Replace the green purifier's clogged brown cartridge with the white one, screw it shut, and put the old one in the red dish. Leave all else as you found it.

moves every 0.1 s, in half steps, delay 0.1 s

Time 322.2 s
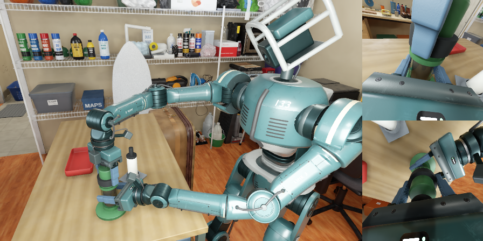C525 R442624399500600500579500439065e477574464 L437639399406520527528500596055e562619367

R500502500500582500500
R500502500500598500500
R498502500498600500500
R498500500498600500500
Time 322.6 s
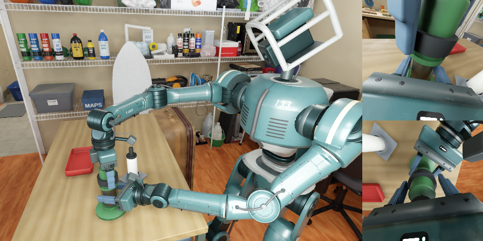C525 R443624399500600500538500407077e477574464 L437639399406520527528500596055e562619367

R498500500500598500500
R498502498500600498500
R498502498498600500500
R500502500498600500500
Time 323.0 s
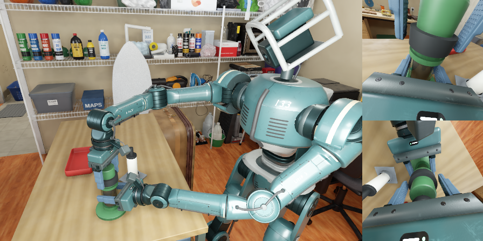C525 R442624399500600500463500407077e478575463 L437639399406520527528500596055e562619367

R500502500498600500500
R498502500500600500500
R498500500500600500500
R498500500498600500500
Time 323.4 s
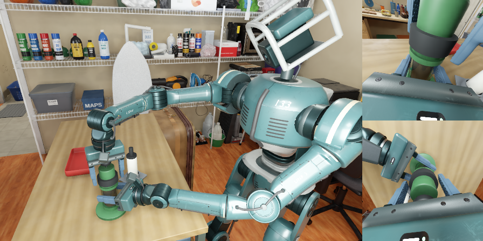C525 R442624399500600500409500459077e478575464 L437639399406520527528500596055e562619367

R500502500498600500500
R500502500500600500500
R498500500500600500500
R498500498498600500500e500512494
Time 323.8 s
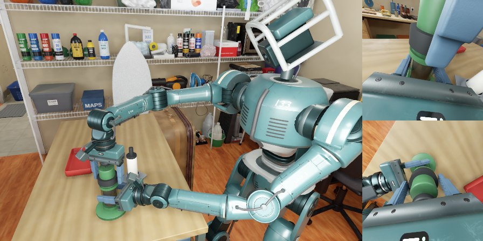C525 R443624399500600500406500534077e478576464 L437639399406520527528500596055e562619367

R498502498498600500500
R500502500500600500500
R500500500500600498500
R500502498498600500500
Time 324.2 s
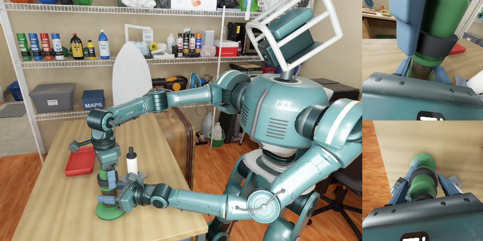C525 R442624399499600500456500590077e478578463 L437639399406520527528500596055e562619367

R498502500498592500460
R498500500500558500460
R498502500500522500460
R498502498500504500460
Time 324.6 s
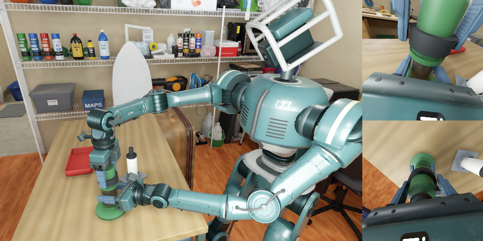C525 R442624399500600500518500598066e478579463 L437639399406520527528500596055e562619367

R498502500500500500490
R498502500500500500490
R498502500500500500490
hold
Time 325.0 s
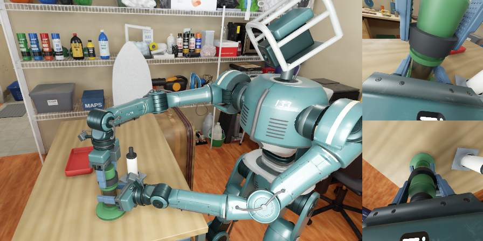C525 R442624399500600500520500598065e478579463 L437639399406520527528500596055e562619367

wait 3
R498504500
hold
R496504500
hold
hold
R496502500500454500500
R496500500502408500500
R496500500502392500500
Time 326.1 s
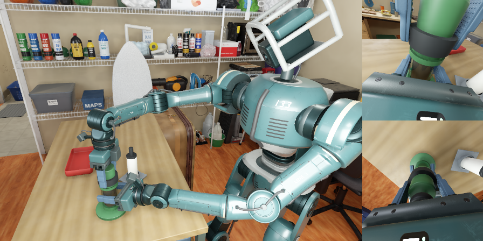C525 R442624399500600500506500600065e478579463 L437639399406520527528500596055e561619367

R498500500502390500500
R498500498502390500500
R498500498502390500500
R498502498502390502500
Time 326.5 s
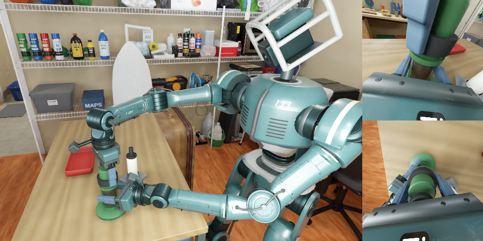C525 R442624399500600499431501572065e478578464 L437639399406520527528500596055e562619367

R498502498502390502500
R500502496502390502500
R500502496502390502500
R500502496502390502500
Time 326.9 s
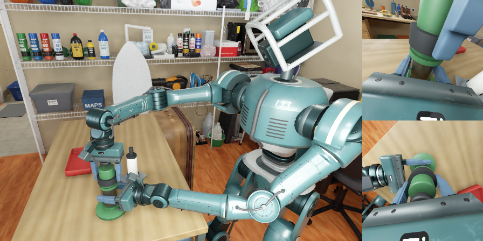C525 R442624399501600499400501497065e478576464 L437639399406520527527500596055e562619367

R502502496502390504500
R502502496502390504500
R502502496500398500500
R504500496500438498500
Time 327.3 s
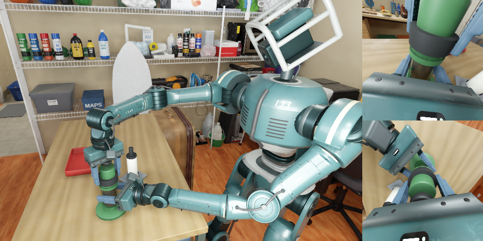C525 R442624399499600500436499423065e477575464 L437639399406520527527500596055e562619367

R504496498
R504496498500496498500
hold
hold
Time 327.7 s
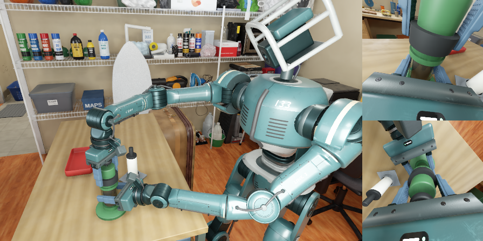C525 R442623399499600500459499409065e477575464 L437639399406520527528500596055e562619367

R504486496500504498500
R502472498500510498500
R502448498500518500500
R504434502500526500500
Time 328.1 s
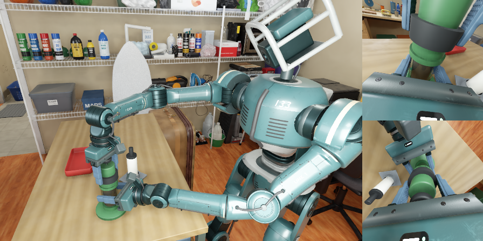C525 R442620399500600500457500410065e477573464 L437639399406520527528500596055e562619367

R521446519500530500500
R541468537500534500500
R556490552500534500500
R568506560500534498500
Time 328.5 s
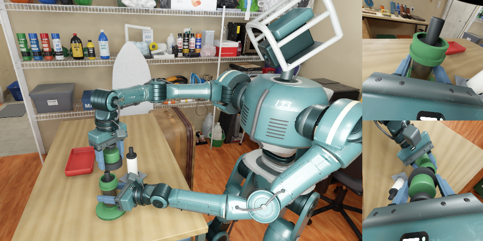C525 R447609403499600500438499422065e476569470 L437639399406520527528500596055e562619367

R576512567500536498500
R576512567500536498500
R576512565500534498500
R576512565500534498500
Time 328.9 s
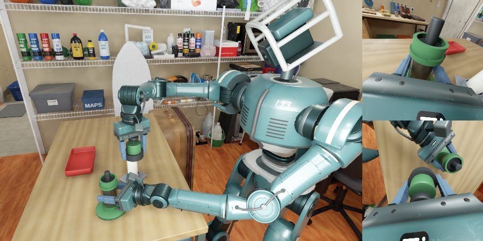C525 R463611417499600500419499441065e476572488 L437639399406520527528500596055e562619367

R572516562500536498500
R568522560500536498500
R560532552500534498500
R551542542500534498500
